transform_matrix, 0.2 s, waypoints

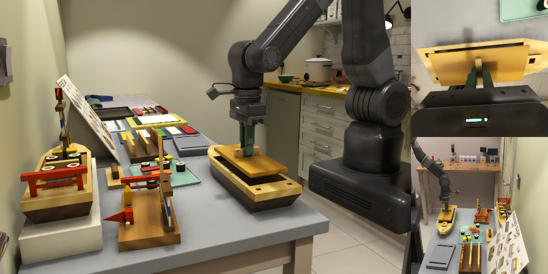R 136 358 102, 0 0 -100, 99 -11 0, 13. Base. Camera -535 784 337, 88 -41 -25, -43 -90 -3
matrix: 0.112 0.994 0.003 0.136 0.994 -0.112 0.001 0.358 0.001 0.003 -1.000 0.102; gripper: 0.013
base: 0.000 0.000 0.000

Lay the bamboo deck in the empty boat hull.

matrix: 0.108 0.994 0.003 0.137 0.994 -0.108 0.001 0.359 0.002 0.003 -1.000 0.100; gripper: 0.000
